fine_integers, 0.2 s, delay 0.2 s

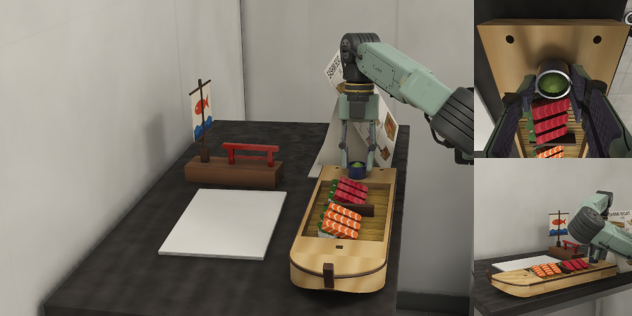R 492 78 91, 0 17 -98, -100 1 0, 41. Base. Camera 377 1584 652, 23 -91 -34, -97 -23 -5
49151,7750,9142,-21141,21453,1828,4066,0,0,0

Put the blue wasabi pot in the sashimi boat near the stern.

49069,7745,8218,-21138,21448,1823,3833,1,-1,0
